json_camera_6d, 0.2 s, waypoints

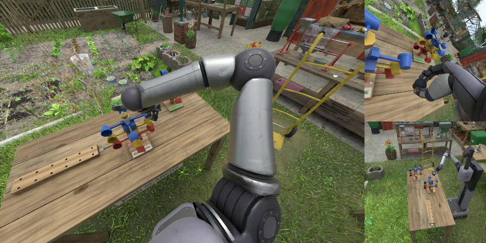R -125 -26 538, 1 64 77, 20 -75 63, 21, tips 13 22 104, 20 54 106, 5 56 105, -8 36 47. Base. Head -33 50. Camera 645, 0 -64 -77
{"arm": {"position": [-0.125, -0.026, 0.538], "rotation": [-0.980, -0.149, 0.134, 0.200, -0.753, 0.627], "gripper": 0.021, "thumb": [0.013, 0.022, 0.104], "index": [0.020, 0.054, 0.106], "middle": [0.005, 0.056, 0.105], "ring": [-0.008, 0.036, 0.047]}, "base": [0.000, 0.000, 0.000], "head": [-0.576, 0.871]}

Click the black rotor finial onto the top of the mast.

{"arm": {"position": [-0.188, -0.062, 0.496], "rotation": [-0.999, -0.022, 0.027, 0.035, -0.768, 0.640], "gripper": 0.006, "thumb": [0.015, 0.043, 0.097], "index": [0.018, 0.043, 0.102], "middle": [0.005, 0.046, 0.101], "ring": [-0.008, 0.036, 0.047]}, "base": [0.000, 0.000, 0.000], "head": [-0.573, 0.871]}
